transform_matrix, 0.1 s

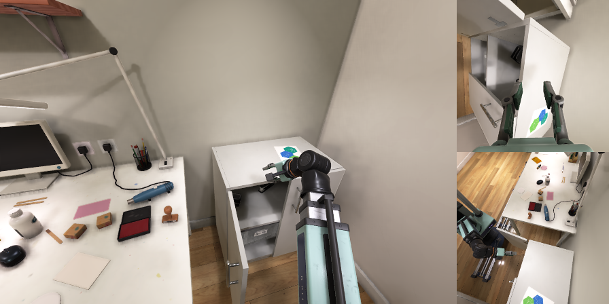R 629 21 455, 62 41 -67, 56 37 74, 40. Base. Head 2 31. Camera 45 173 912, 86 3 -52, 3 -100 0
matrix: -0.550 0.559 0.620 0.629 0.835 0.366 0.411 0.021 0.003 0.744 -0.668 0.455; gripper: 0.040
base: 0.000 0.000 0.000
head: 0.035 0.541

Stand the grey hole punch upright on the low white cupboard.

matrix: -0.550 0.559 0.621 0.629 0.835 0.366 0.411 0.022 0.002 0.744 -0.668 0.456
base: 0.007 -0.024 0.002
